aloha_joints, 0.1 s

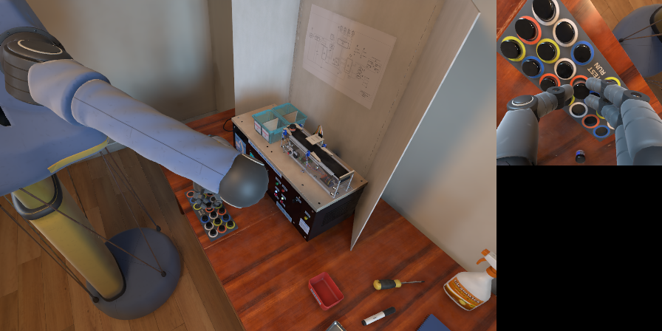R joints 65 62 -112 125 -57 -34 17, 421 -340 57, 1 0 -100, -62 78 0, 18, tips 0 -20 176, 15 20 178, -15 21 177. Torso joints 897. Base. Camera 91 -1060 1077, 43 56 -71, 80 -60 1
[1.136, 1.080, -1.955, 2.174, -0.997, -0.594, 0.290, 0.12, 0.000, -0.020, 0.176, 0.015, 0.020, 0.178, -0.015, 0.021, 0.177, 0.897, 0.000, 0.000, 0.000]

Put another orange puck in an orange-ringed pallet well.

[1.131, 1.077, -1.954, 2.167, -0.991, -0.593, 0.284, 0.02, 0.000, -0.015, 0.174, 0.015, 0.014, 0.176, -0.015, 0.015, 0.176, 0.897, 0.000, 0.000, 0.000]
